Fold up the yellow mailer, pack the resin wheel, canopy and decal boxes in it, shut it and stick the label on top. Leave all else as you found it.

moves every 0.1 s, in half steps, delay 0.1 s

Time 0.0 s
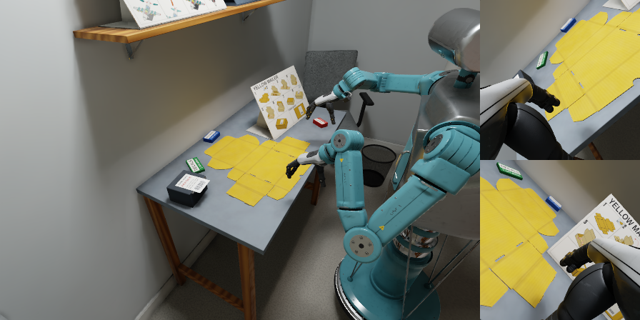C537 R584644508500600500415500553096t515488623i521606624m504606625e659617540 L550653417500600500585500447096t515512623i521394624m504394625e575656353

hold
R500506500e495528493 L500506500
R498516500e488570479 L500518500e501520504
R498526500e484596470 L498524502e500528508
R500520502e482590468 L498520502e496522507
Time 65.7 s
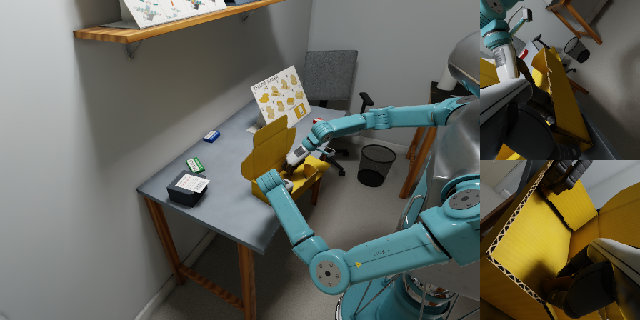C537 R545681463487595529410501456000t514540623i519553623m503550624e639634485 L529678414492599512444506417034t516478624i521431624m504428624e547649329

Rm502489493 L498498500521504486500t500480495i500507499m500504500
L496496497526504485500t500479494i500509498m500505499
L496498497526504483500t500479494i500510498m500505499
Ri501482490m503488492 L498496500526504483500t499479494i500510498m500505499
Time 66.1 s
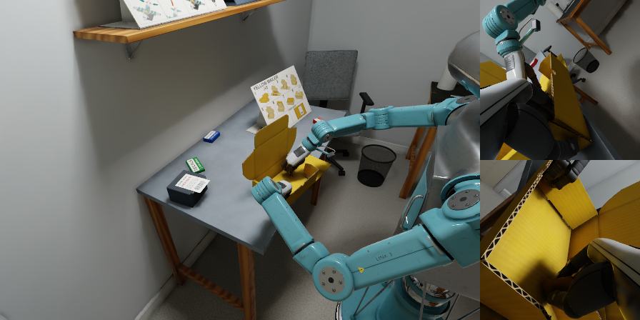C537 R545681463487595529410502456000t513540623i519553623m502549624e639634485 L528678413500597524443520420023t517471623i521435624m504432624e549651327

L498494502526504483500t499480494i499509498m500505499
Rt499526487m502489493 L498494502526504483500t499480493i499510497m500506499
Rm500492495 L500494502524504484500t499479492i499511496m500507498
Lt499479492i500511496
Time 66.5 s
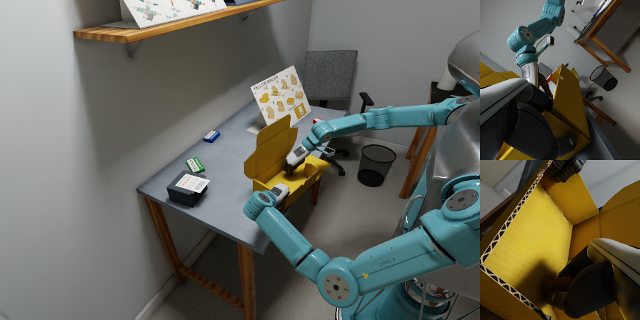C537 R545681463487595530410502456000t513540623i518553623m506550624e639634485 L527677412513590541445541427013t517466622i521440624m504436624e551654325

L503496507507500497500t499479492m500506498
L503498507t499478491i500511496m500507498
Lt499477491
Lt499476490i499511496m501507497
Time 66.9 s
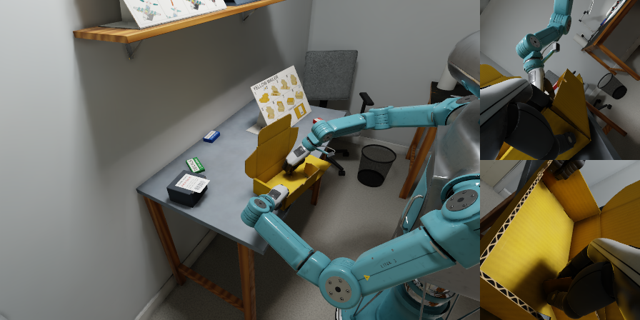C537 R545681463487595530410502456000t513540623i518553623m505550624e639634485 L527676412516587546446547430008t518463622i521443623m504439623e552655325

Lt499475489i499511495
Lt499483494i500508497m500504498
Lt500496499i500502500m499501500
Lt500501500i500499500m499499500
Lt500501500i500498500m500498500
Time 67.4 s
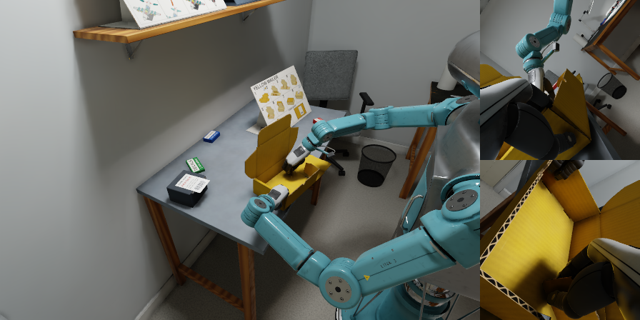C537 R545681463487595530410502456000t513540623i518553623m505550624e640634485 L527676412516587546446547430010t518465623i521443624m504439624e552655325

hold
hold
L501500504498500502500t499494498
L505500507486498509500t499493498i500502499
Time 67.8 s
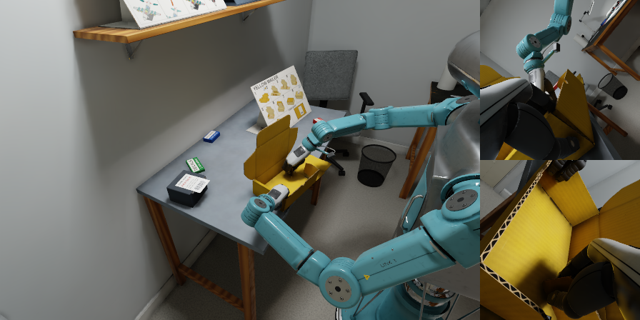C537 R545682463487595529410502456000t513540623i518553623m505550624e639634485 L528676413516587546446547430018t518471624i521439624m504436624e552655326

L506502509476496516500t499491497m500501499
L506502511474494517500t499490497i500503499
L506504511474494519500t499492498i500497501m500498501
L508504512472496519500t498496499m500498501
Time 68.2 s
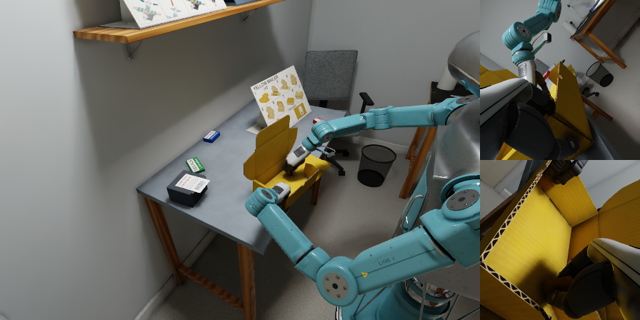C537 R545682463488595529410502456000t513540623i518553623m505550624e639634485 L528677413505595531444528422017t518471624i521440624m504437623e549652326

L508504512474496515500t498492499i500501500m500501501
Rt500527487m500492496 L506504509486498509500t499488497i499507498m500504499
Lt500485496
Li500504499
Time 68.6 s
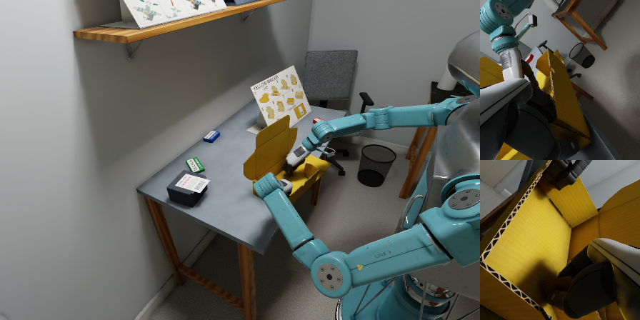C537 R545682463487595529410502456000t513540623i518553623m504550624e639634485 L528678414495598517443511418018t517472624i521441624m504437624e547650328

Lt501476492i500508497m501504498
Lt503467486i499515494m501507497
L503498505507500495500t502468486i499514494m500507497
L499496504516502489500t502471487i500514494m500507498
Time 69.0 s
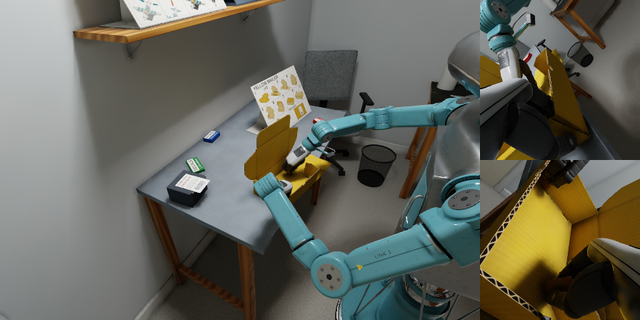C537 R545682464488595530410502456000t513540623i518553623m503549624e640634485 L528678413495598517443511418006t518464622i520445622m505442622e548650328

L498494502523502486500
L498494502524502484500t501473488
L498494500524504484500m500507497
L498494500524504484500i498514493m500508496
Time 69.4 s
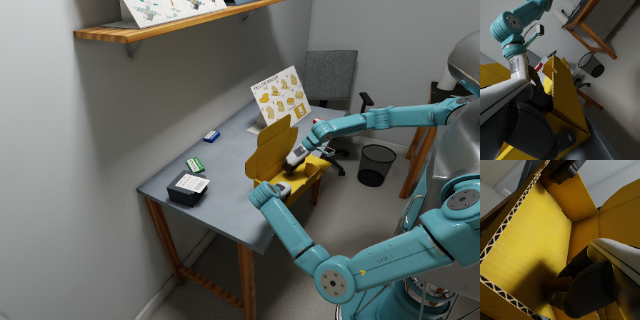C537 R545682464488595530410502457000t513540623i518553623m503549624e640634485 L528678413504596529444526422005t518463622i522445623m504441624e549652326

L498494500523502486500
L498492502523502486500
L497494504516502489500
L499496504509502494500t501475489i497516492m501510495
